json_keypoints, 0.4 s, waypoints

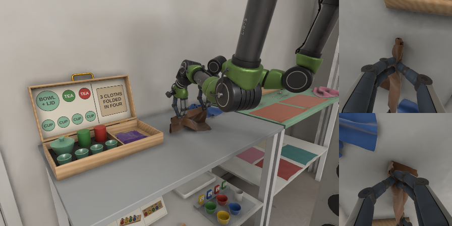R 560 -109 951, 0 1 -100, -100 1 0, 0, tips 0 -8 145, 12 4 147, -12 4 147. L 555 70 946, 0 0 -100, 100 1 0, 0, tips 0 9 147, 12 -6 148, -12 -6 148. Base. Camera -192 709 1290, 75 -58 -32, -61 -79 -1
{"right": {"points": [559.9, -109.8, 1071.4, 569.9, -109.3, 951.4, 549.9, -109.0, 951.4], "thumb": [0.0, -7.7, 145.4], "index": [11.5, 3.7, 146.6], "middle": [-11.5, 4.4, 146.7]}, "left": {"points": [554.4, 70.4, 1066.0, 564.8, 70.3, 946.1, 544.8, 70.1, 946.0], "thumb": [0.0, 9.4, 147.0], "index": [11.5, -6.5, 147.6], "middle": [-11.5, -6.0, 148.2]}, "base": [0.0, 0.0, 0.000]}

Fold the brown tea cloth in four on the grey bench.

{"right": {"points": [560.2, -109.9, 1072.1, 570.2, -109.2, 952.1, 550.2, -109.0, 952.1], "thumb": [0.0, 16.6, 131.9], "index": [11.5, -14.3, 136.9], "middle": [-11.5, -14.1, 137.1]}, "left": {"points": [555.0, 70.1, 1068.0, 565.5, 70.0, 948.0, 545.1, 69.9, 947.9], "thumb": [0.0, -18.7, 131.2], "index": [11.5, 13.6, 137.1], "middle": [-11.5, 16.1, 136.3]}, "base": [0.1, -0.2, 0.000]}
